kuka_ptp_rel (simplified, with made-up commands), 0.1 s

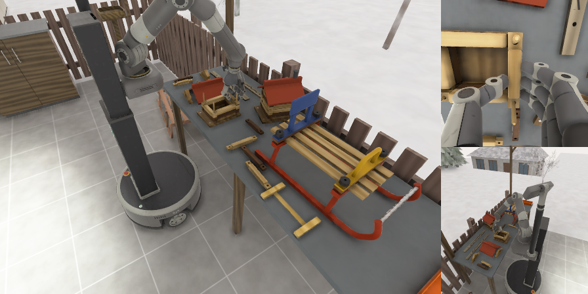R joints 56 44 36 112 -41 40 -10, 519 -184 105, 4 13 -99, 100 -4 4, 17, tips 0 -21 175, 30 18 178, 0 19 178, -30 20 178. Torso joints 791. Base. Camera -172 -1186 867, 37 62 -69, 85 -53 -2

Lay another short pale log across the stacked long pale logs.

PTP_REL {A1 -0.23, A2 0.26, A3 -0.20, A4 -0.14, A5 -0.09, A6 -0.15, A7 0.16}
GRIP(2.6)
